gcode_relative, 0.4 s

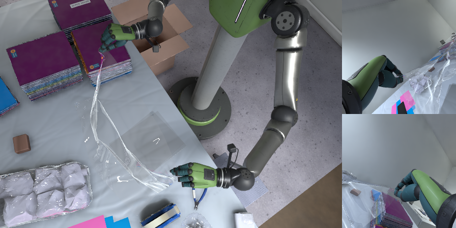R 611 -145 297, 80 -18 -57, 56 -12 82, 0, tips 15 40 125, 17 52 126, 7 45 63, -10 43 56, -22 42 51. L 661 396 288, 61 -49 -62, -47 40 -79, 0, tips 13 -40 125, 17 -51 126, 7 -45 63, -10 -43 56, -22 -42 51. Camera 832 473 1163, -30 -26 -92, -80 59 9

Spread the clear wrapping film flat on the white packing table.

T1 G91 G1 X-33.8 Y3.7 Z-34.2 A0.4 B1.1 C1.6 S0.0
T2 G91 G1 X-33.1 Y3.6 Z-34.2 A0.7 B0.6 C-2.8 S0.3
